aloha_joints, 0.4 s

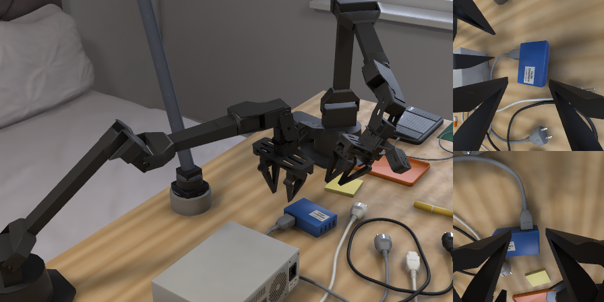R joints 72 50 35 3 91 -17, 225 89 100, -3 9 -100, -100 0 3, 46. L joints 32 2 116 38 66 14, 289 194 115, -28 -48 -83, -5 87 -49, 55. Camera 1051 -752 817, -68 57 -46, 65 76 -3
[0.558, 0.041, 2.019, 0.655, 1.152, 0.238, 0.83, 1.263, 0.875, 0.602, 0.057, 1.587, -0.302, 0.70]

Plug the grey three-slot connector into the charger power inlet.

done
